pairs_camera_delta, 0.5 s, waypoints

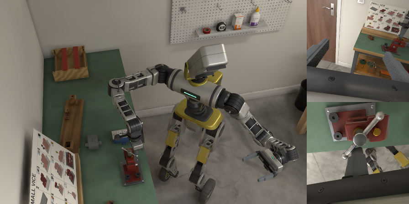R -91 256 1621, 0 70 72, -35 -67 65, 0. L 454 308 1446, -93 31 -21, -37 -63 68, 110. Base. Camera 1497, 0 -70 -71

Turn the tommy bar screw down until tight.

R: position x=-40 y=+19 z=-18 rotation rx=-0.3 ry=+0.0 rz=+0.0 | L: position x=+0 y=+0 z=+0 | base forward=+0 left=+0 turn_left=+0.0
